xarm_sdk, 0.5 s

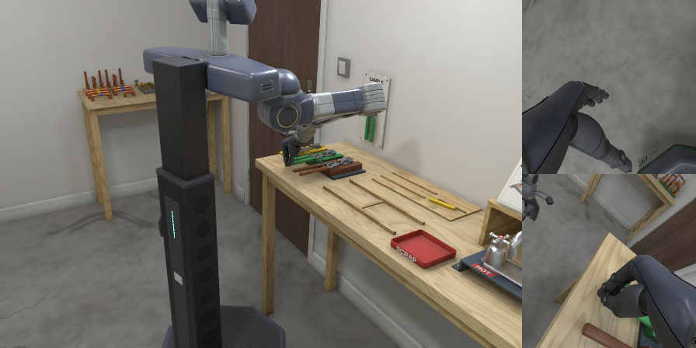R 407 53 899, -1 1 -100, 23 97 0, 0, tips 16 46 123, 25 51 126, 7 51 125, -10 40 61, -21 40 55. L 106 468 495, -9 -47 -88, -15 -86 48, 96, tips 15 12 123, 21 -106 124, 4 -106 125, -13 -107 122, -28 -104 102. Base. Camera -832 -1100 1612, 62 66 -41, 73 -68 0
right.set_servo_cartesian([407.1, 52.8, 898.8, 179.8, -0.7, 166.5])
right.set_gripper_position(0)
right.move_thumb(15.7, 45.6, 123.2)
right.move_index(24.7, 51.0, 125.9)
right.move_middle(6.6, 50.7, 125.0)
right.move_ring(-9.7, 40.4, 61.1)
right.move_little(-21.0, 40.0, 55.0)
left.set_servo_cartesian([106.4, 468.4, 495.4, 151.3, 0.4, -9.9])
left.set_gripper_position(850)
left.move_thumb(15.1, 12.0, 123.1)
left.move_index(21.1, -105.7, 124.2)
left.move_middle(4.0, -106.2, 125.3)
left.move_ring(-12.5, -106.9, 121.5)
left.move_little(-28.1, -104.4, 102.2)
base.move(0.0, 0.0, 0.0)

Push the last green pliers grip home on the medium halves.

right.set_servo_cartesian([437.9, 41.6, 900.3, 179.8, 0.4, 166.0])
right.move_thumb(15.2, 44.9, 123.0)
right.move_index(23.7, 48.9, 125.2)
right.move_middle(5.8, 50.9, 124.8)
right.move_ring(-9.6, 41.0, 60.2)
right.move_little(-21.3, 40.0, 54.7)
left.set_servo_cartesian([106.1, 468.6, 495.5, 151.3, 0.4, -9.9])
base.move(-0.3, 0.0, 0.0)
